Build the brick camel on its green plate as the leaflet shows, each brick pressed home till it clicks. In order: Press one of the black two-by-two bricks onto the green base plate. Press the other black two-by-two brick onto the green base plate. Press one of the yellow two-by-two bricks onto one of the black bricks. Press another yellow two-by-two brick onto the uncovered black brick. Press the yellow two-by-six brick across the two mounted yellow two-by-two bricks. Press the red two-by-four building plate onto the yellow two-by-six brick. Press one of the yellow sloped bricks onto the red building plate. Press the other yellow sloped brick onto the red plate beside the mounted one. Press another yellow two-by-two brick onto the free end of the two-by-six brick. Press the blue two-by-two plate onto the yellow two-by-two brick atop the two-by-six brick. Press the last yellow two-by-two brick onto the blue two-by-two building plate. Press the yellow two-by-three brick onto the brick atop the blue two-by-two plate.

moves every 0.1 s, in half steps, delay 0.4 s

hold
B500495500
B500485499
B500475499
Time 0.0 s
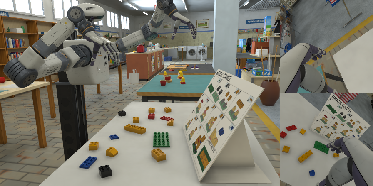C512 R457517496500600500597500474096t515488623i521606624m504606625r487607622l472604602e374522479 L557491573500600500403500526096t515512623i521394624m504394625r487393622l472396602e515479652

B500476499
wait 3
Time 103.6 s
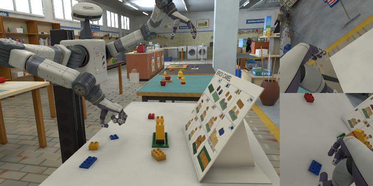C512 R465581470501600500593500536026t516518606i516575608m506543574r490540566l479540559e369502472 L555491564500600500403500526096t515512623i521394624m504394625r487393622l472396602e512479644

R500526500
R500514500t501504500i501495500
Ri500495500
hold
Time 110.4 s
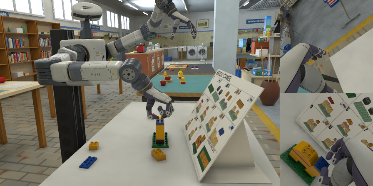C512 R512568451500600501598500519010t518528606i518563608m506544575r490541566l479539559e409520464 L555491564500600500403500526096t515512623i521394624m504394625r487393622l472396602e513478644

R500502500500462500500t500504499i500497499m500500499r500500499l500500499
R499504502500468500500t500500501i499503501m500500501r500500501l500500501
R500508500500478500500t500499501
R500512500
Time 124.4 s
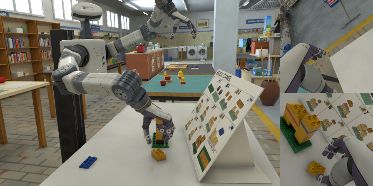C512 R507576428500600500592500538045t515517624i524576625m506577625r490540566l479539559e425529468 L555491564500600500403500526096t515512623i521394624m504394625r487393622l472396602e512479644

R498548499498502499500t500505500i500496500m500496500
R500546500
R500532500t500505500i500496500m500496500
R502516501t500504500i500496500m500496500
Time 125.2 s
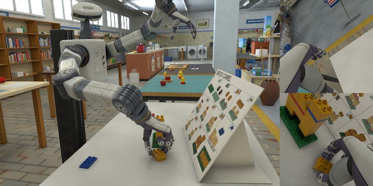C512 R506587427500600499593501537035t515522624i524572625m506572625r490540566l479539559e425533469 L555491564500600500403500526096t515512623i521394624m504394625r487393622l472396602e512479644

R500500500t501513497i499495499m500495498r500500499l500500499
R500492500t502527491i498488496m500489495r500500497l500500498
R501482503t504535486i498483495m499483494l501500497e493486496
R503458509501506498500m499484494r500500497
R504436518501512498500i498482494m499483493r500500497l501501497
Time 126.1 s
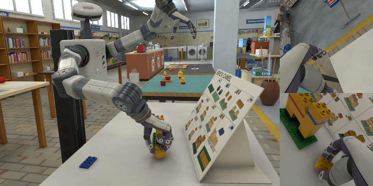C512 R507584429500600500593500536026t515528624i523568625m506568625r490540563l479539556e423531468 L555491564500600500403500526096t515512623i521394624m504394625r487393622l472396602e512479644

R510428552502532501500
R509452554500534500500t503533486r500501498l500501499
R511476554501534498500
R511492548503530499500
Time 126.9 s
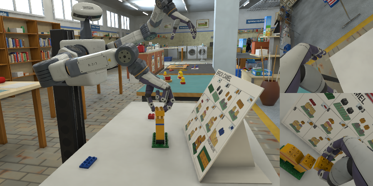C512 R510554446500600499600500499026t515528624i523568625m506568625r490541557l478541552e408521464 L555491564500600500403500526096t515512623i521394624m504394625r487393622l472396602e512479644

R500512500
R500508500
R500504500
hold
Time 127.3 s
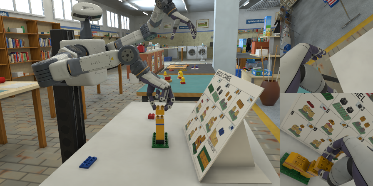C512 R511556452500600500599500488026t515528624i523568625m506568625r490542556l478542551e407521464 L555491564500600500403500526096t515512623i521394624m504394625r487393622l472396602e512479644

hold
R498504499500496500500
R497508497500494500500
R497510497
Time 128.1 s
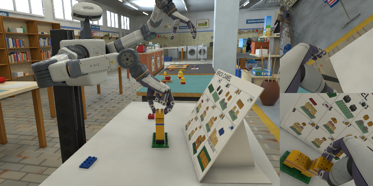C512 R511559451500600500600500491026t515528624i523568625m506568625r490542556l478542551e407521464 L555491564500600500403500526096t515512623i521394624m504394625r487393622l472396602e512479644

R497502501
hold
R499502497
R501506498
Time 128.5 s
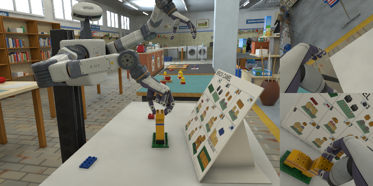C512 R511559452500600500600500491026t514527624i523568625m506568625r490543556l478542551e407522464 L555491564500600500403500526096t515512623i521394624m504394625r487393622l472396602e512479644

R501512498
R500516500
R500522500
R501526498
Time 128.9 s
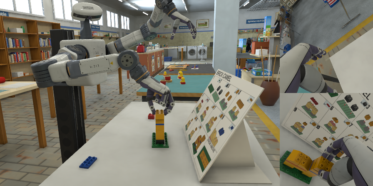C512 R511560452500600500600500491026t514527624i523568625m506568625r490543556l478542551e406522464 L555491564500600500403500526096t515512623i521394624m504394625r487393622l472396602e512479644

R501528498
R500526500
hold
Rt505534486i498483495
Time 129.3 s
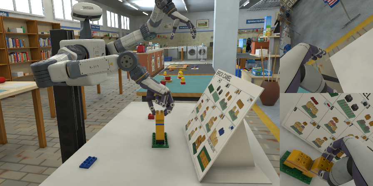C512 R511561452501600499600499491025t514527624i523567625m506568624r490543556l478542551e406522464 L555491564500600500403500526096t515512623i521394624m504394625r487393622l472396602e513478644

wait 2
R501522498
R501520498
R503514499
R503508499t503526491i499487497m500487496
R501504498t501509498i500496499m500496499
R500502500t500499500i500501500m500501500
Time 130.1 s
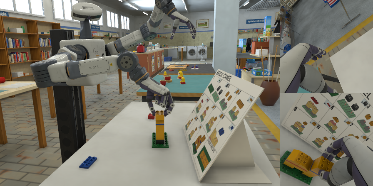C512 R511561452501600499600499491025t514527624i523568625m505568624r490543556l478542551e406522464 L554491565500600500403500526096t515512623i521394624m504394625r487393622l472396602e513479644

R500502500t500497500i500503500m500503500
R500500500t500496500i500505500m500505500
R500492500t500490500i500510500m500509500r500498504l501498502
R500478500t501492500i500506500m500505500r500499504l501497503e503490499
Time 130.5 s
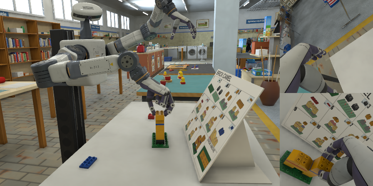C512 R511560452500600500600500491027t514526624i523568625m506568625r490543556l478542551e406522464 L555491564500600500403500526096t515512623i521394624m504394625r487393622l472396602e512479644

R497460503t501496500i500502500r500498507l500499504e501484498
R491448509t501496500i500502500m500503500l500499503
R473442523t500497500r500500504
R458442539t500494500i501506500m501506500r500500502l501500502
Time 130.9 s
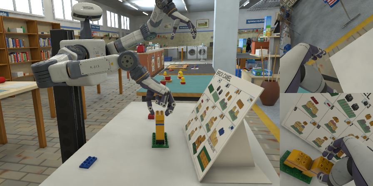C512 R511560452500600500600500491043t514519624i523576625m506576625r490542558l478540552e406522464 L555491564500600500403500526096t515512623i521394624m504394625r487393622l472396602e512479644

R442444552t500495500i501506500m501505500r500500502l501500502
R433450562t500495500i500505500m500505500r500500502
R433454562t500494500i500506500m500506500l500500502
R439460556
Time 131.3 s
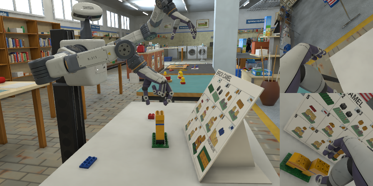C512 R508549455500600499600500491050t515514624i523579625m506580625r490541564l478539556e405518464 L555491564500600500403500526096t515512623i521394624m504394625r487393622l472396602e512478644

R454470544t500496500i500504500m500504500
R470480528
R485490512
Rl501500501
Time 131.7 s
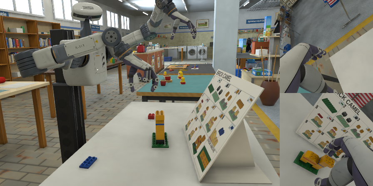C512 R495539467500600499600500491065t515507624i524587625m506587625r490541566l478539558e392512465 L555491564500600500403500526096t515512623i521394624m504394625r487393622l472396602e513478644

R500502500
hold
hold
hold
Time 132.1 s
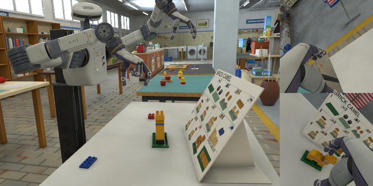C512 R489535472500600499600500491070t515504624i524589625m506589625r490541566l478539559e386508466 L555491564500600500403500526096t515512623i521394624m504394625r487393622l472396602e513478644

hold
hold
hold
hold
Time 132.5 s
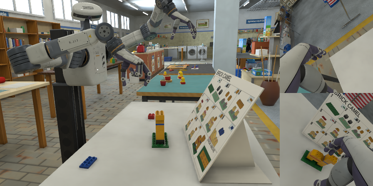C512 R489535472500600500600500491070t515504624i524589625m506589625r490541566l479539560e386508466 L555491564500600500403500526096t515512623i521394624m504394625r487393622l472396602e513478644

hold
hold
hold
hold
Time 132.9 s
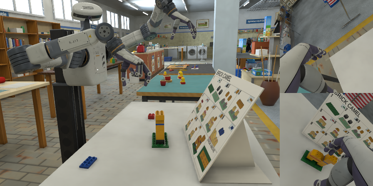C512 R489535472500600500600500491070t515504624i524589625m506589625r490541566l479539560e386508466 L555491564500600500403500526096t515512623i521394624m504394625r487393622l472396602e513478644

hold
hold
hold
hold
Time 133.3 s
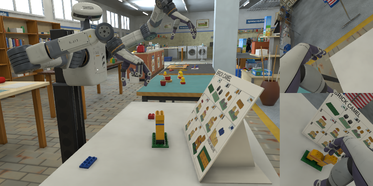C512 R489535472500600500600500491070t515504624i524589625m506589625r490541566l479539560e386508466 L555491564500600500403500526096t515512623i521394624m504394625r487393622l472396602e513478644

done
